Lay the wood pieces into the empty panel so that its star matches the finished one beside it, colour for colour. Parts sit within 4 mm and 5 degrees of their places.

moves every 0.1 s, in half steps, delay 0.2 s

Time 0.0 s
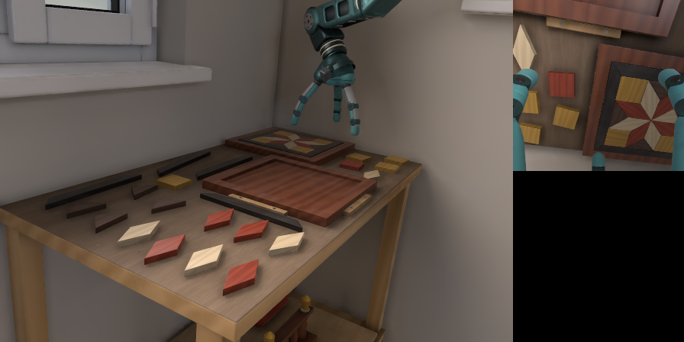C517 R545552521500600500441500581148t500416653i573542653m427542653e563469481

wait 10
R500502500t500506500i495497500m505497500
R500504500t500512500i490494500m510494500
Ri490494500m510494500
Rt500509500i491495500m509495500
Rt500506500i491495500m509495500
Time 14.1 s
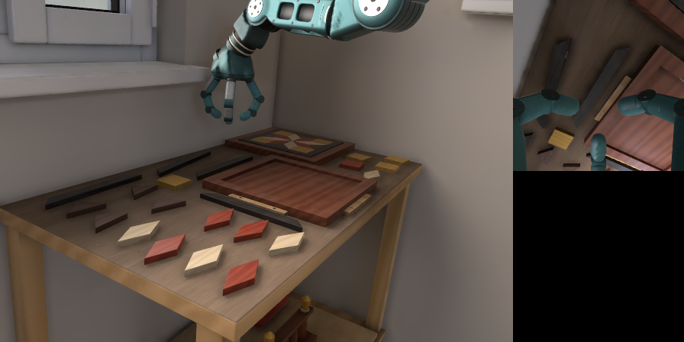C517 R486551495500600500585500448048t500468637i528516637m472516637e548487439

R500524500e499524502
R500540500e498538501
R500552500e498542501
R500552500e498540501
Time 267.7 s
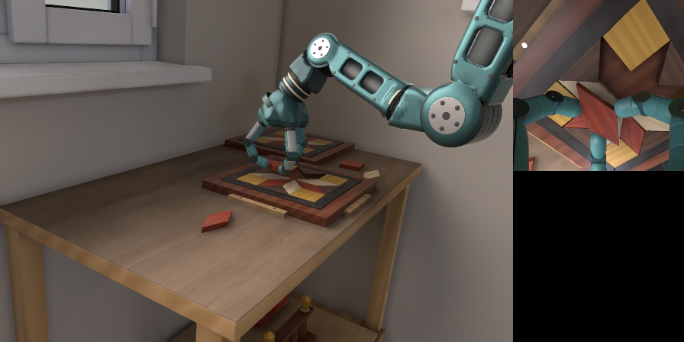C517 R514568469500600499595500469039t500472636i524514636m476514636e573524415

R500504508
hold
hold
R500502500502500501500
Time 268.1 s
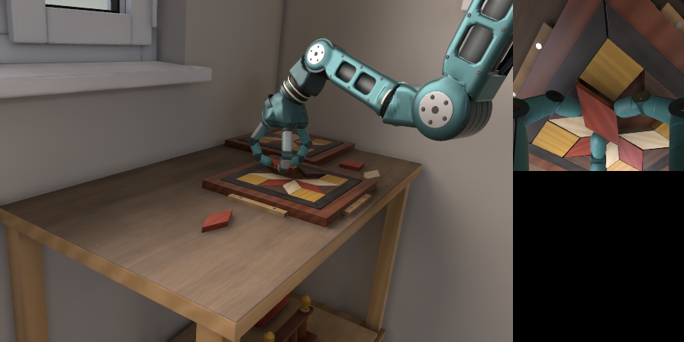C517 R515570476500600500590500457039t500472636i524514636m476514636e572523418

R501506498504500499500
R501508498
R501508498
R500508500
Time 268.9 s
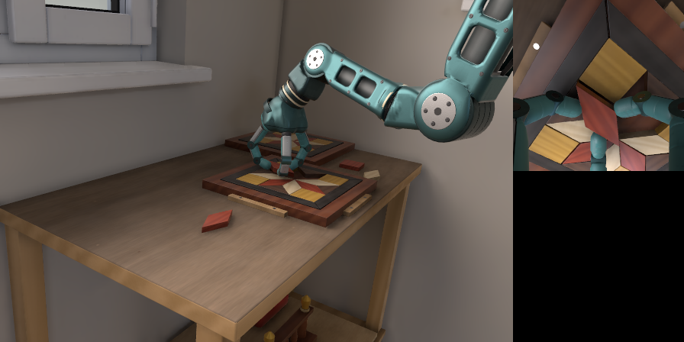C517 R515572476501600502590500457039t500472636i524514636m476514636e572524417

hold
hold
hold
R500498500
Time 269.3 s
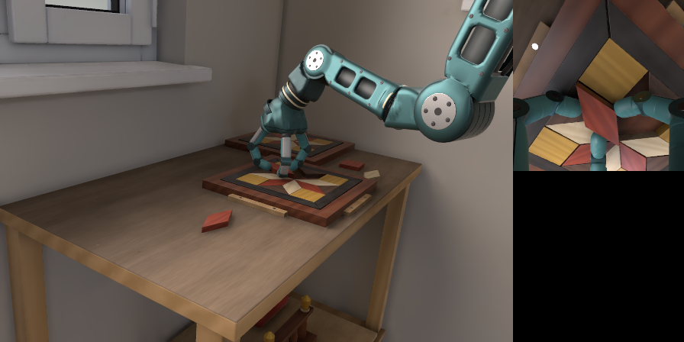C517 R515573476500600502590500457039t500472636i524514636m476514636e572524417

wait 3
Ri499499500m501499500
R502500501t500500499i499500500m501500500
Rt500499500i501500500m499501500
Rt500498500i502501500m498501500
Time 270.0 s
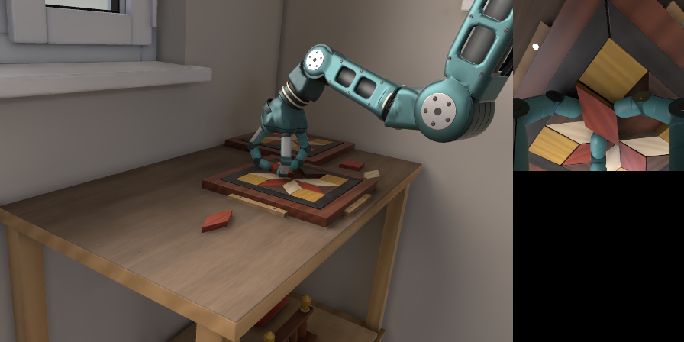C517 R515573476500600502590500457039t500472636i524514637m476514636e572524417

Rt500497501m497501500
Rt500497501i502501500m497502500
Rt500498500
hold
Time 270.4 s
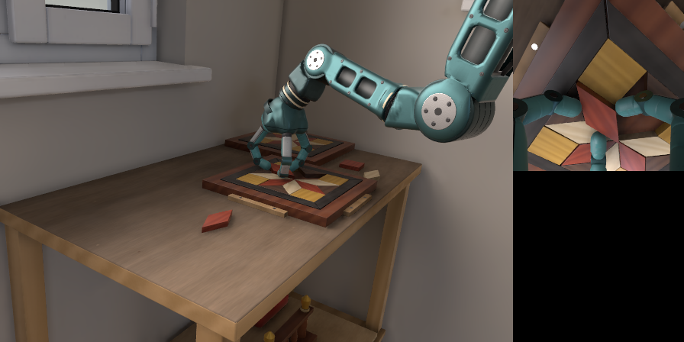C517 R515573476500600502590500457043t500470636i526515637m475515636e572524417

hold
hold
R500494500
R499488498
R497480495500498500500
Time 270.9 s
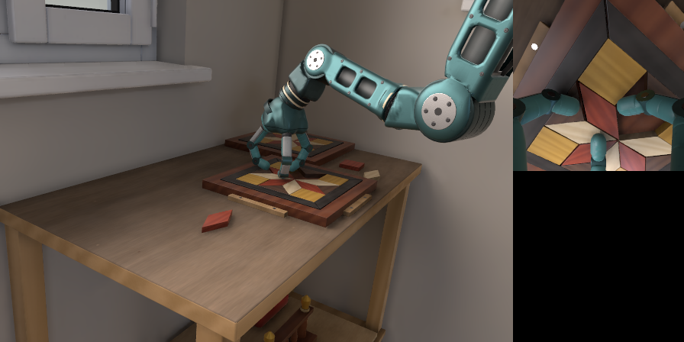C517 R515573476500600502590500457047t500468637i527516637m472516636e572524417

R495476488500494500500
R482476463500482500500
R467480434498470499500
R454486407498456499500
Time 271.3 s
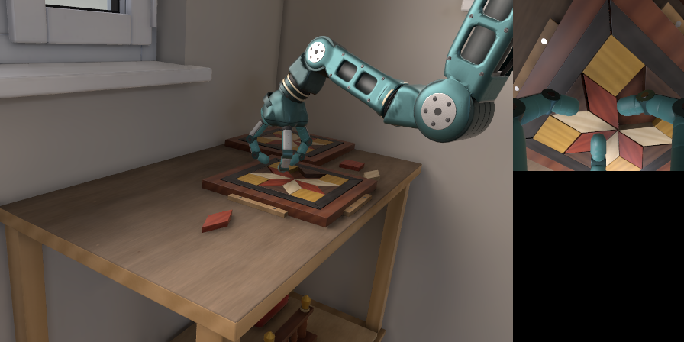C517 R514568474500600502592501460047t500468637i527516637m472516636e572524417

R446490393498446499500
R442496385498442499500
R442500383498442499500
R442504383498442499500
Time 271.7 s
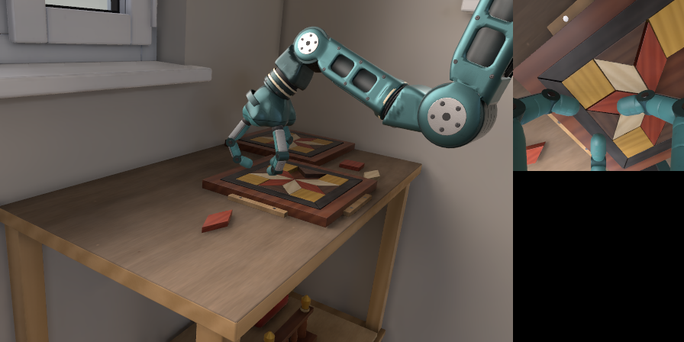C517 R505566455500600502600500492047t500468637i527516637m472516636e572524412

R442508385498442501500
R444514392496444501500
R451518402496452501500
R466520432498466501500
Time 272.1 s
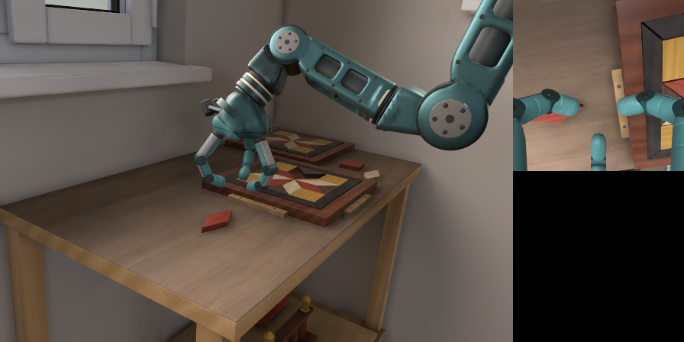C517 R493567431500600501595499533047t500468637i527516637m472516636e568524409

R482520463499482502500
R492512485499492502500
hold
hold
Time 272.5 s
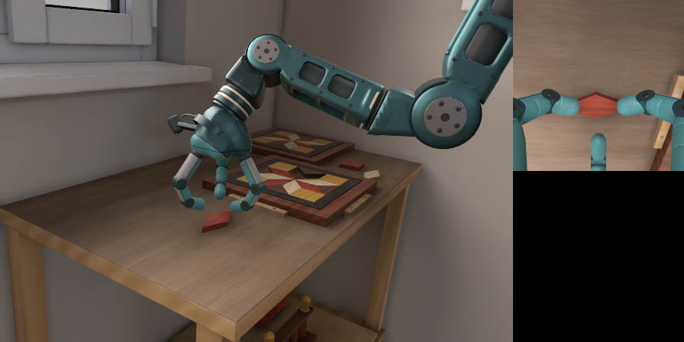C517 R487571418500600501585500552047t500468637i527516637m472516636e564523407

hold
hold
R500512500
R502522501498500499500
R502526501
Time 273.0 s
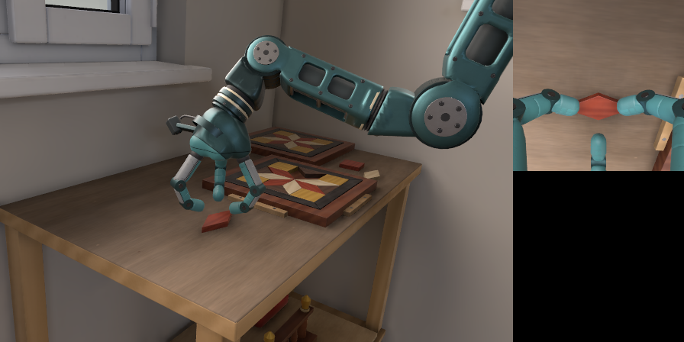C517 R487571418499600500585500552047t500468637i527516637m472516636e564523407

R500524500
R500520500
R500516500
R500508500
